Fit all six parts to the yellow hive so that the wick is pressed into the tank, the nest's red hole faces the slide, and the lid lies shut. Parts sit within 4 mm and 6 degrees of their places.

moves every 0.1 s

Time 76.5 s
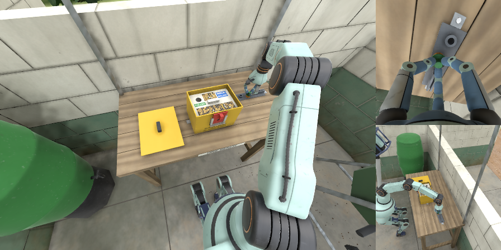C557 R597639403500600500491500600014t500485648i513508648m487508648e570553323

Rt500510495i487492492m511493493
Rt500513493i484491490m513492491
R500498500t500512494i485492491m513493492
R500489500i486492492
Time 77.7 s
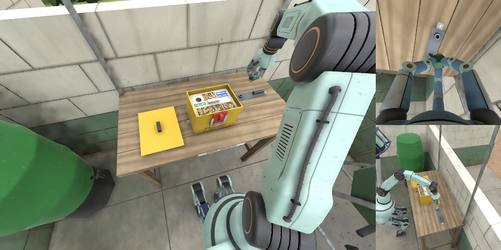C557 R585604398505597522490479597012t500486646i512507647m488507646e559525302

R457474480505500501500
R454481480502499502500
R452487480500499503500
R450492478499500503500t500512494i485490491m514492491
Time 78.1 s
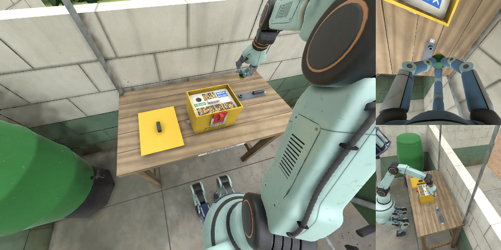C557 R565595389503596527490474596012t500486646i512507647m488507646e550515288

R450495478498500503500t500514493i483489489m516491490
R451498479496499503500t500515492i481488488m518490488
R450501479494499503500
R450504479491500502500
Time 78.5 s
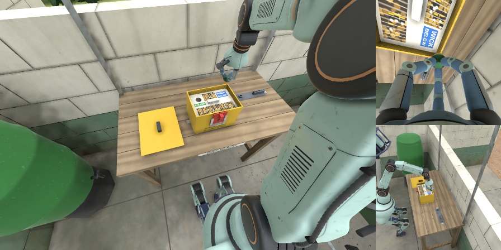C557 R543594380499598522491478597011t500486646i512507647m488507646e545511281

R451506480488500501500m517490489
R450507480487500501500
R452509481488500500500
R457512482491500500500
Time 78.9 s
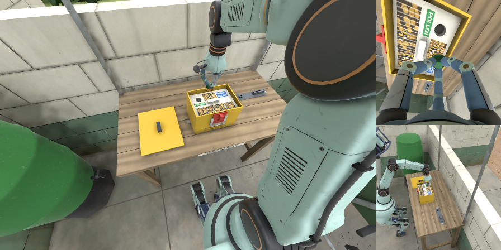C557 R521597370500600504491495599011t500486646i512507647m488507646e540513284

R465514485495500500500
R479516491t500513493i484490490m514491491
R493515497t500511495i487491492m512493493
R499510500
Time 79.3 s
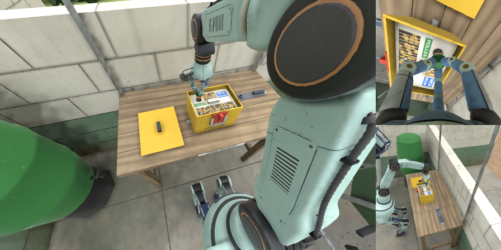C557 R511603366500600500491500600012t500486646i512507647m488507646e537515286

hold
hold
Rm512493493
R501500500
